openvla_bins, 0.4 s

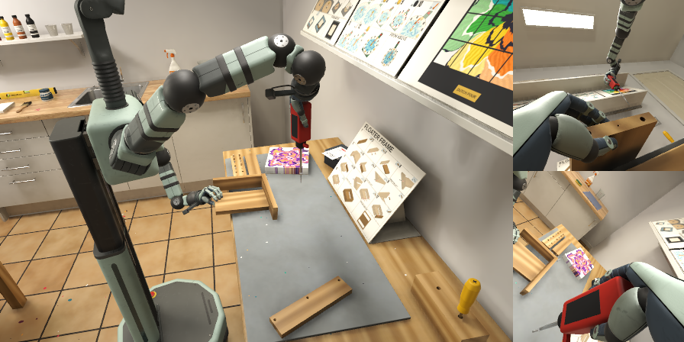R 108 -133 854, 7 80 60, -1 -60 80, 31, tips -8 17 100, 19 56 104, 5 65 105, -14 61 101. L -162 123 1305, 71 40 -57, -8 86 51, 12, tips 12 -25 105, 19 -49 105, 4 -50 105, -11 -51 101. Base. Camera 816, -7 -85 -53

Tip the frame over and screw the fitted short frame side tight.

128 128 128 128 128 128 51 128 128 128 128 128 128 128 128 128 128 128 128 126 136 132 130 132 121 0 129 127 127 129 129 127 128 128 128 128 129 128 128 128 128
